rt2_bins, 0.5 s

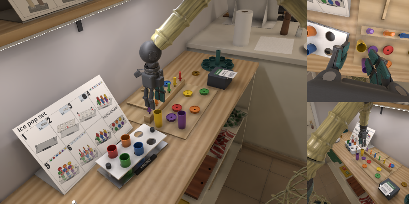R 788 -88 1023, 0 0 -100, -40 -92 0, 56. Base. Camera 493 710 1616, 29 -76 -58, -95 -30 -8

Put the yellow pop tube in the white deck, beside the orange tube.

0 127 116 115 128 128 128 128 128 128 128
